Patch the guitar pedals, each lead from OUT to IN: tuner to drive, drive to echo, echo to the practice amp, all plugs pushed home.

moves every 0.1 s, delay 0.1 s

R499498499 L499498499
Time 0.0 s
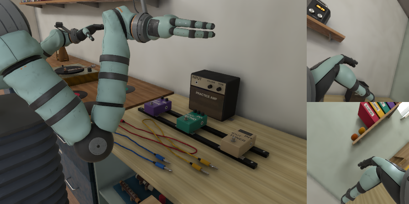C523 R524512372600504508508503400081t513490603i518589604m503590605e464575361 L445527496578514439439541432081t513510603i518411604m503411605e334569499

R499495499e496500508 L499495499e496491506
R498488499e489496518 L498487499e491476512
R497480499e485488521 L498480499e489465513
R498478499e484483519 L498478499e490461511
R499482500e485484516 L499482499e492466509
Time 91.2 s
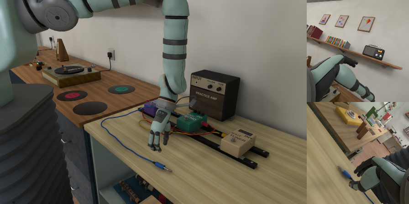C523 R506604399508599507437510423023t513522604i518557605m503557605e508485417 L356518526598514513506541409081t513510603i518411604m503411605e269550450

R498504493494498506500
R499501496
hold
hold
hold
hold
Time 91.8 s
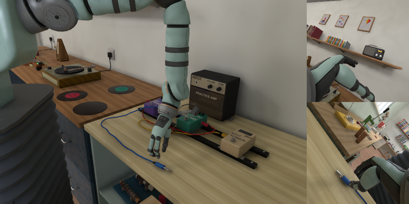C523 R505607396500600500438500422023t513522604i518557605m503557605e509491420 L356518526598514513506541409081t513510603i518411604m503411605e269550450

hold
hold
R500498500
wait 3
R498503499
R497508499
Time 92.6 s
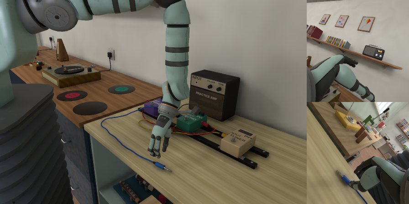C523 R505607396500600500438500422023t513522604i518557605m503557605e509491420 L356518526598514513506541409081t513510603i518411604m503411605e269550450

R497514499
R497518499500501500500
R498517499
R499515499e499516509
R499511499
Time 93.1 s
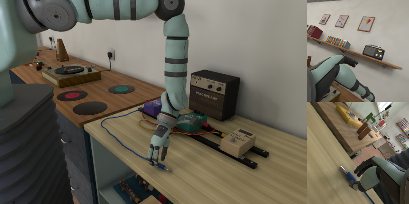C523 R504616396500600500437500422023t513522604i518557605m503557605e510500423 L356518526598514513506541409081t513510603i518411604m503411605e269550450

R499506499
R499503499
hold
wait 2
Rt500505500i500496500m500496500
hold
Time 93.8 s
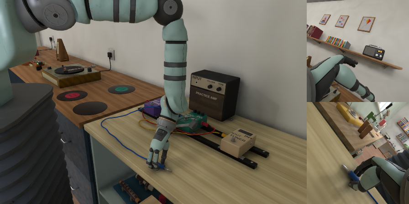C523 R504619396500600500437500422023t513521604i518556605m503557605e510503425 L356518526598514513506541409081t513510603i518411604m503411605e269549450

Rm500496500
Rt500505500i500494500m500495500
R500502500t500505500
Rt500505500i500494500m500495500
Rt500505500i500492499m500495500
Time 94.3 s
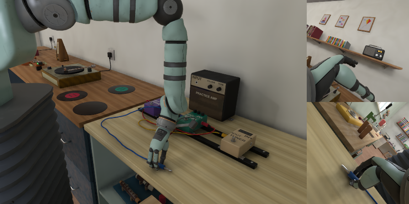C523 R503618396500600500437500422014t513525605i518554606m503551605e510503425 L356518526598514513506541409081t513510603i518411604m503411605e269549450

Rt500500499i500492499m500501500
Rt500500499i500491499m500501499
Rt500506499i500495499m500497499
Rt501514497i499492497m500494499
Rt502519494i499489495m500493498
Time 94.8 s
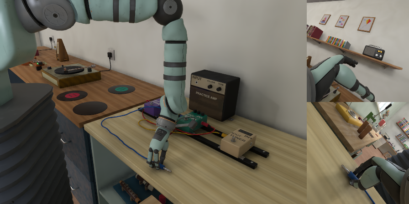C523 R503618396500600499437500422011t513526605i518550607m503550605e510503425 L356518526598514513506541409081t513510603i518411604m503411605e269549450

Rt502519493i499487494m500493497
Rm501492497
Rm501492497
hold
hold
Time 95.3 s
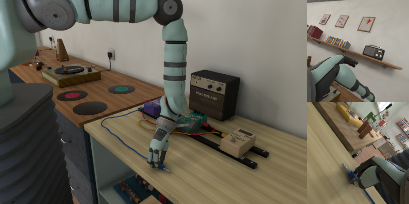C523 R503619396500600500437500422008t513529605i519550606m504549606e510503425 L356518526598514513506541409081t513510603i518411604m503411605e269549450

R501495501
R501486501501499500500
R500476499502496501500
R500469499503492503500
R500464503505488504500
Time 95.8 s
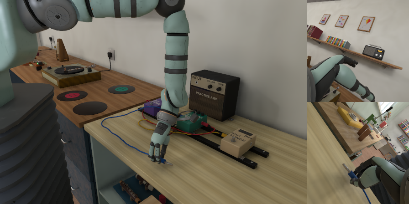C523 R504611397499600502441501419008t513528605i519550606m504549606e510497423 L357518526598514513506541409081t513510603i518411604m503411605e269549450

R502461510506485504500
R505466520507484504500
R508474529507484504500
R509482536507484504500
R510488540508484504500
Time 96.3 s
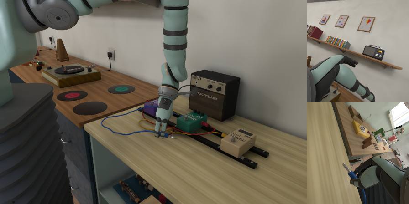C523 R507594408489599513466508406008t513528605i519550606m504549606e507479414 L356518526598514513506541409081t513510603i518411604m503411605e269549450

R510491540509484503500i498488496m500491496
R509492539509484502500
R509492539510485502500
R510492540510485502500
R509492540510485501500
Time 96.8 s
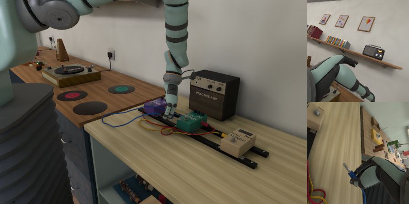C523 R513590431479595524495524403008t514528605i517550606m503548606e506477414 L356518526598514513506541409081t513510603i518411604m503411605e269549450

R509493539510486501500t500517494
R510492539511486500500
R510492539512485500500
R509492539511486500500
R509492539511487499500
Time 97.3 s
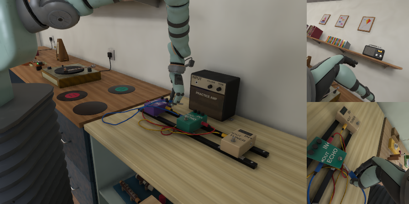C523 R519587454469588535522542412008t513528605i517550606m503548606e507479417 L356518526598514513506541409081t513510603i518411604m503411605e269549450

R511492539512487499500
R512493539513486499500
R515494538513487498500
R518494535512488498500
R521495530510490498500
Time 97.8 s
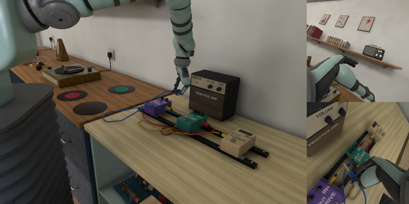C523 R526583476460580545543559432008t513528605i517550606m503548606e508483423 L356518526598514513506541409081t513510603i518411604m503411605e269549450

R522497525508493498500
R519498519
R515498513t499517494m501492496
R510498507e498505511
R505499504
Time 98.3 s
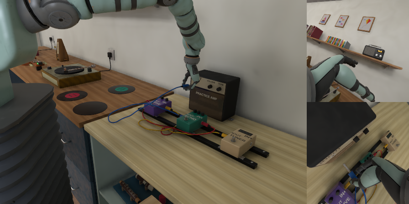C523 R537583488457577548550564442008t513528605i517549606m503548606e508490430 L356518526598514513506541409081t513510603i518411604m503411605e269549450

R501498501501500499500
R499498499
hold
hold
hold
R501498501500499500500
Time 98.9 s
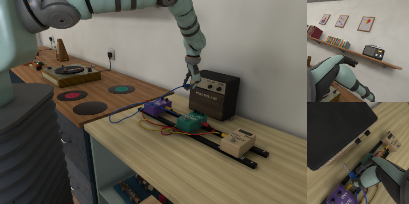C523 R538583489458577549550564442008t513528605i517549606m503548606e508490432 L356518526598514513506541409081t513510603i518411604m503411605e269550450

R504498502501497499500
R505498503501495499500
R507497504502493498500m501491495
R507497505502495498500
R506498504501497499500
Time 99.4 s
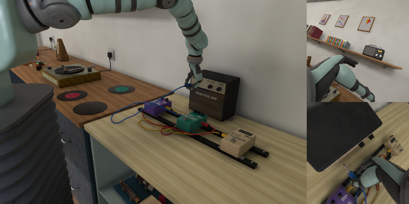C523 R541583490456577547556564447008t513528605i517549606m504548606e508492433 L356518526598514513506541409081t513510603i518411604m503411605e269550450

R505498504
R505498504
R504498504
R503498503
hold
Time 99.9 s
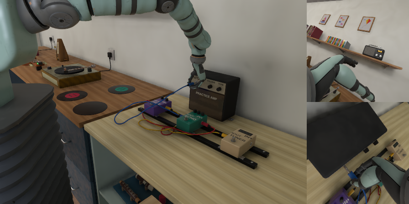C523 R544583493455577546558564449008t513527605i517549606m504548605e507495437 L356518526598514513506541409081t513510603i518411604m503411605e269550450

R500498500
Ri501490496
hold
Rt500522491i500488495m500490494
R501498501t502532484i498481491m500486492
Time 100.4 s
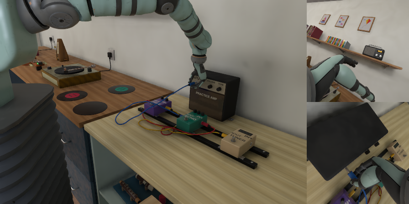C523 R545583494455577546558564449008t513527605i518549606m504548605e507496437 L356518526598514513506541409081t513510603i518411604m503411605e269550450

R504498504t503536480i497478489m500485491
R506497506t504536480
R507497507i498477489
R508498507
R507498506
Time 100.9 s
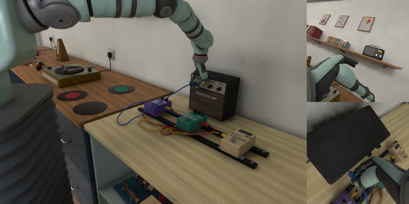C523 R547583496455577546557564449007t512529604i518549606m503548605e506499441 L356518526598514513506541409081t513510603i518411604m503411605e269550450

hold
R504498503
hold
hold
R504498503
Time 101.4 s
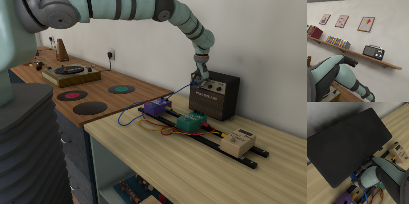C523 R548583497455577546557564449007t511529604i518549606m502548605e505501443 L356518526598514513506541409081t513510603i518411604m503411605e269550450

R505498504
R506498505
R506498505t506536480i498475487m502487494
R506498505
hold
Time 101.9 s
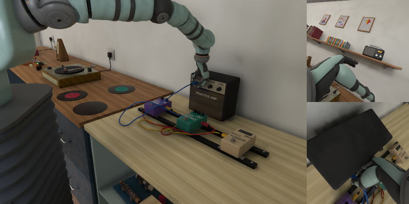C523 R549583498456577547557564449007t511529604i518549606m503548605e505503444 L355517526598514513506541409081t513510603i518411604m503411605e269550450

hold
R503498502t505529487i499481491m498489495
R500498499t501510497i499493498m499496499
R500499499500498500500t499499500i501500500m501500500
R500498499t499499500i502501500m501501500
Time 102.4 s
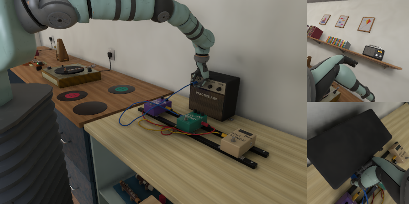C523 R549583498456577547557564449008t512528605i515549606m504549606e505502443 L356518526598514513506541409081t513510603i518411604m503411605e269550450

R500494496t500499500i501502500m501502500
R502490492t500499499i500502499m501503499
R502484486t500495499i500505499m501505499
R499478481t500491499i500511499m499510499
R492474477t501493500i500509500m499508500
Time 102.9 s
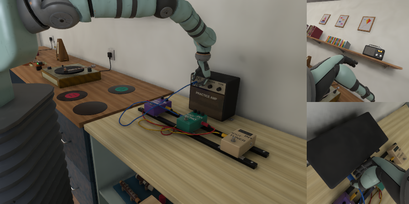C523 R550580495455577546558564449015t512525604i518552605m506552605e507497439 L357518527598514513506541409081t513510603i518411604m503411605e269550450

R484473475i500505500m498505500
R481476477m498502500
R481480481
R483484485
R487488489
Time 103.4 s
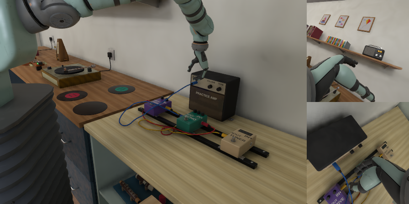C523 R542567483456577546558564450030t512518604i518561605m504561605e507482423 L356518526598514513506541409081t513510603i518411604m503411605e269550450

R491492492
R494494495
R497496497
hold
hold
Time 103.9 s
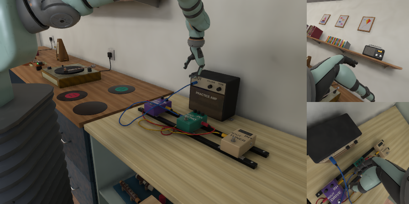C523 R538564479455577546558564450030t512518604i518561605m504561605e506478418 L356518526598514513506541409081t513510603i518411604m503411605e269550450

hold
hold
hold
hold
hold
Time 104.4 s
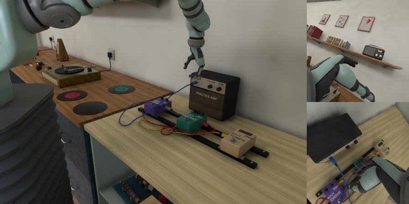C523 R538564479455577546558564450030t512518604i518561605m504561605e506478418 L356518526598514513506541409081t513510603i518411604m503411605e269550450

hold
hold
hold
hold
hold
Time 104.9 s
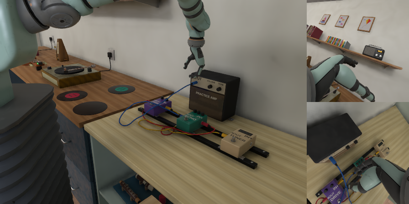C523 R538564479455577546558564450030t512518604i518561605m504561605e506478418 L356518526598514513506541409081t513510603i518411604m503411605e269550450

done
